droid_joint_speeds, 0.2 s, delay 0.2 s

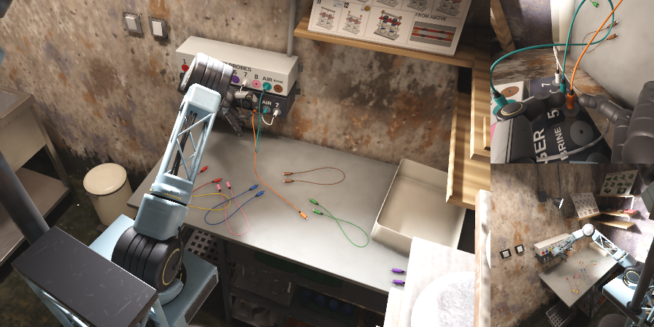R joints -10 57 32 83 -90 96 -37, 840 155 239, 38 -84 -39, -6 39 -92, 20, tips 0 -23 158, 30 124 158, 0 21 160, -30 125 157. Torso joints 595. Base. Camera -249 -486 1239, 59 37 -72, 52 -85 -2

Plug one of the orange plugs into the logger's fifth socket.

[0.07, -0.11, 0.01, 0.31, -0.18, -0.16, 0.15, 0.87, 0.000, 0.000, 0.000, 0.000, 0.000, 0.000, 0.000, 0.000, 0.000, 0.000, 0.000, 0.000, -0.001, 0.000, 0.000, 0.00]
